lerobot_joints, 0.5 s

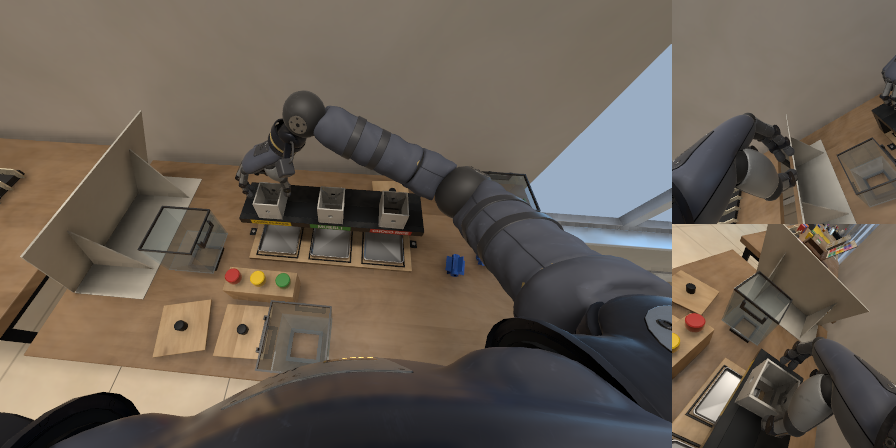R joints 60 13 -62 90 67 -72 -12, 511 87 947, 0 0 -100, 24 97 0, 72, tips 15 3 124, 23 91 126, 6 91 125, -10 41 66, -22 39 60. L joints 124 106 -89 128 91 -72 15, 399 410 1176, 25 -4 -97, -95 16 -25, 16, tips 15 -31 124, 24 -62 125, 7 -62 125, -9 -40 66, -21 -39 60. Torso joints 708. Base. Camera 118 -11 1404, 52 -8 -85, -16 -99 0
{"right_j1.pos": 60.2, "right_j2.pos": 12.7, "right_j3.pos": -61.6, "right_j4.pos": 89.8, "right_j5.pos": 66.6, "right_j6.pos": -71.8, "right_j7.pos": -11.7, "right_grip.pos": 75, "right_thumb_x.pos": 15.0, "right_thumb_y.pos": 3.3, "right_thumb_z.pos": 124.4, "right_index_x.pos": 23.5, "right_index_y.pos": 90.8, "right_index_z.pos": 125.6, "right_middle_x.pos": 6.4, "right_middle_y.pos": 90.7, "right_middle_z.pos": 125.5, "right_ring_x.pos": -9.6, "right_ring_y.pos": 40.5, "right_ring_z.pos": 65.5, "right_little_x.pos": -21.7, "right_little_y.pos": 38.7, "right_little_z.pos": 59.6, "left_j1.pos": 124.3, "left_j2.pos": 105.6, "left_j3.pos": -89.0, "left_j4.pos": 127.8, "left_j5.pos": 91.4, "left_j6.pos": -72.2, "left_j7.pos": 15.1, "left_grip.pos": 17, "left_thumb_x.pos": 15.1, "left_thumb_y.pos": -31.0, "left_thumb_z.pos": 124.0, "left_index_x.pos": 24.1, "left_index_y.pos": -62.0, "left_index_z.pos": 125.1, "left_middle_x.pos": 6.6, "left_middle_y.pos": -62.4, "left_middle_z.pos": 125.4, "left_ring_x.pos": -9.5, "left_ring_y.pos": -39.9, "left_ring_z.pos": 65.6, "left_little_x.pos": -21.3, "left_little_y.pos": -39.1, "left_little_z.pos": 59.7, "t1.pos": 707.7, "forward.pos": 0.0, "left.pos": 0.0, "turn_left.pos": 0.0}

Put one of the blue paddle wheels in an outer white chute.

{"right_j1.pos": 62.4, "right_j2.pos": 12.3, "right_j3.pos": -60.4, "right_j4.pos": 90.5, "right_j5.pos": 68.0, "right_j6.pos": -74.3, "right_j7.pos": -10.4, "right_grip.pos": 76, "right_thumb_x.pos": 14.9, "right_thumb_y.pos": 2.5, "right_thumb_z.pos": 125.1, "right_index_x.pos": 23.5, "right_index_y.pos": 91.1, "right_index_z.pos": 125.6, "right_middle_x.pos": 6.6, "right_middle_y.pos": 90.6, "right_middle_z.pos": 125.5, "right_ring_x.pos": -9.6, "right_ring_y.pos": 40.5, "right_ring_z.pos": 65.4, "right_little_x.pos": -21.3, "right_little_y.pos": 39.2, "right_little_z.pos": 59.5, "left_j1.pos": 124.3, "left_j2.pos": 105.6, "left_j3.pos": -89.0, "left_j4.pos": 127.8, "left_j5.pos": 91.3, "left_j6.pos": -72.2, "left_j7.pos": 15.1, "left_grip.pos": 17, "left_thumb_x.pos": 14.6, "left_thumb_y.pos": -30.3, "left_thumb_z.pos": 123.9, "left_index_x.pos": 24.3, "left_index_y.pos": -61.9, "left_index_z.pos": 125.1, "left_middle_x.pos": 6.6, "left_middle_y.pos": -63.1, "left_middle_z.pos": 125.5, "left_ring_x.pos": -9.5, "left_ring_y.pos": -39.9, "left_ring_z.pos": 65.7, "left_little_x.pos": -20.9, "left_little_y.pos": -39.2, "left_little_z.pos": 59.1, "t1.pos": 707.7, "forward.pos": 0.0, "left.pos": 0.0, "turn_left.pos": 0.0}
